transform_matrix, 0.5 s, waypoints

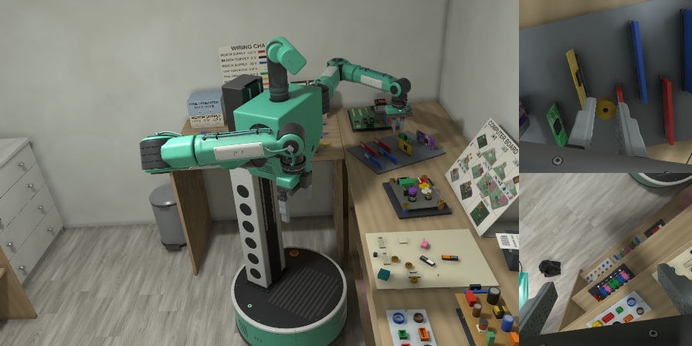R 382 -453 358, 0 0 -100, 0 100 0, 110. L 331 528 135, 0 -1 -100, -84 -55 1, 22. Base. Camera 935 -1310 1085, -53 68 -51, 82 56 -11
right matrix: -1.000 0.001 -0.002 0.382 0.001 1.000 0.001 -0.453 0.002 0.001 -1.000 0.358; gripper: 0.110
left matrix: 0.547 -0.837 -0.003 0.331 -0.837 -0.547 -0.008 0.528 0.005 0.007 -1.000 0.135; gripper: 0.022
base: 0.000 0.000 0.000

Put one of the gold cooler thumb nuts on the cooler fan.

left matrix: 0.977 -0.215 -0.008 0.243 -0.215 -0.977 -0.002 0.664 -0.007 0.004 -1.000 0.135; gripper: 0.017
